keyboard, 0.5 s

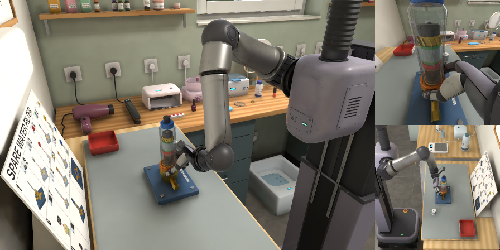R -55 465 652, -75 66 8, 11 0 99, 50, tips 14 8 105, 19 71 105, 4 71 105, -8 34 51. Base. Camera 533, 0 45 89, 100 1 0

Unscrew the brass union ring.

> a2 w2 q48 x14 thumb -3 -22 11 index 2 13 3 middle 1 13 5 ring 0 1 -3
